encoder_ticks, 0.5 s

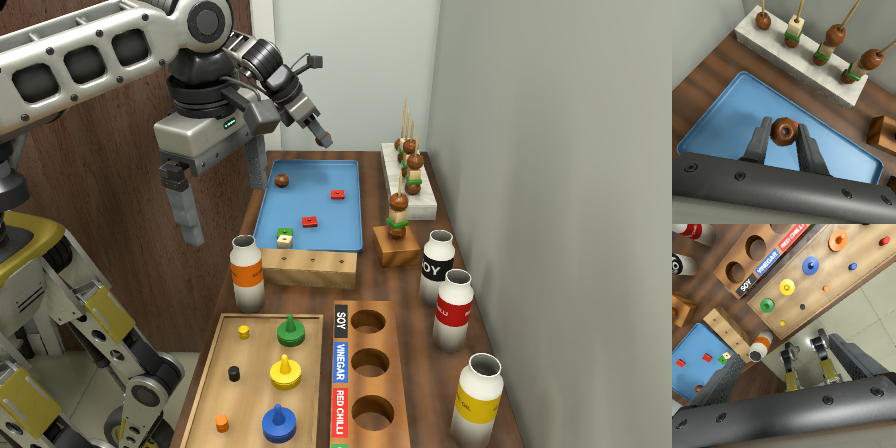R joints 112 25 -92 76 -70 97 -113, 497 -100 261, 1 9 -100, -24 -97 -9, 110. L joints 95 78 -94 117 -122 81 77, 466 411 136, 46 33 -82, 58 -81 0, 31. Torso joints 388. Base. Camera 743 -558 551, -21 82 -53, 97 25 0
3318,2333,1005,2914,1252,3154,763,110,3129,2930,973,3376,655,2972,2927,31,388,0,0,2048

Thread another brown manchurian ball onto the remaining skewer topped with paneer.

3317,2333,1004,2914,1252,3154,762,110,3192,2836,982,3076,734,2919,2708,28,389,0,0,2048
